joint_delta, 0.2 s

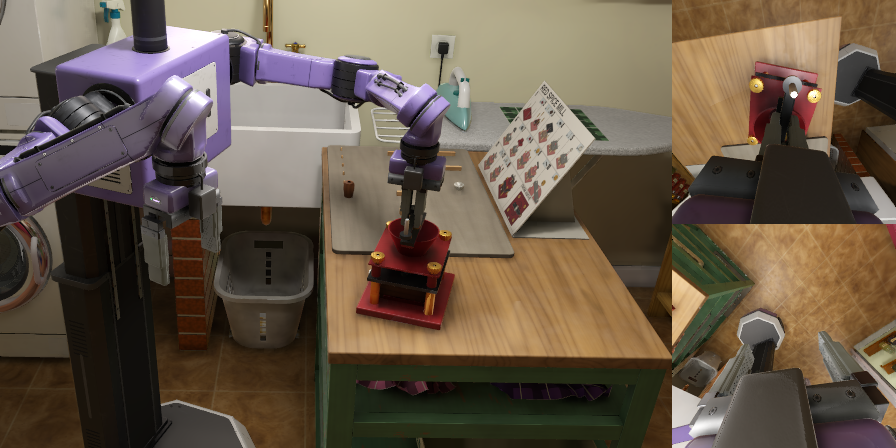R joints 147 97 61 122 -12 -157 109, 351 -413 309, 0 0 -100, -21 -98 0, 94. L joints 86 14 102 71 -55 -122 12, 566 28 203, 0 0 -100, -100 -6 0, 13. Torso joints 824. Base. Camera 823 -1181 851, -28 83 -48, 94 34 4

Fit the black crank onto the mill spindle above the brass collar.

R500500501501500500501500 L490503499505486510495487 B500500500
